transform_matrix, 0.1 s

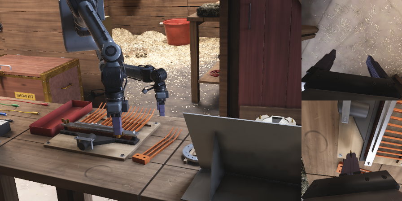R 138 -810 939, 0 1 -100, 18 98 1, 3. L 385 -73 699, 0 0 -100, 0 100 0, 94. Base. Camera 143 -2182 1561, 8 93 -35, 99 -11 -6
right matrix: -0.983 0.184 0.003 0.138 0.184 0.983 0.006 -0.810 -0.002 0.006 -1.000 0.939; gripper: 0.003
left matrix: -1.000 0.001 -0.001 0.385 0.001 1.000 -0.001 -0.073 0.001 -0.001 -1.000 0.699; gripper: 0.094
base: 0.000 0.000 0.000

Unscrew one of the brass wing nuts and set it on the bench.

right matrix: -0.974 0.227 0.002 0.128 0.227 0.974 -0.003 -0.817 -0.002 -0.003 -1.000 0.907; gripper: 0.000
left matrix: -1.000 0.001 0.000 0.385 0.001 1.000 0.000 -0.072 0.000 0.000 -1.000 0.699
